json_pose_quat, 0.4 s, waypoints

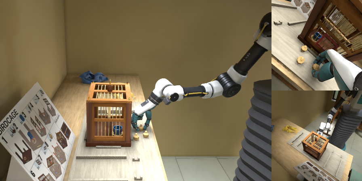R 481 -417 32, 0 0 -100, 98 -20 0, 21, tips 15 30 124, 24 66 125, 6 65 125, -10 40 66, -21 39 59. Base. Camera 981 560 621, -40 -85 -34, -91 41 5
{"arm": {"position": [0.481, -0.417, 0.032], "rotation": [0.000, 0.776, 0.631, 0.000], "gripper": 0.021, "thumb": [0.015, 0.030, 0.124], "index": [0.024, 0.066, 0.125], "middle": [0.006, 0.065, 0.125], "ring": [-0.010, 0.040, 0.066], "little": [-0.021, 0.039, 0.059]}, "base": [0.000, 0.000, 0.000]}

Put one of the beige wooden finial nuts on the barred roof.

{"arm": {"position": [0.481, -0.417, 0.041], "gripper": 0.003, "thumb": [0.016, 0.047, 0.119], "index": [0.023, 0.057, 0.122], "middle": [0.006, 0.057, 0.122], "ring": [-0.010, 0.040, 0.061], "little": [-0.020, 0.040, 0.055]}}
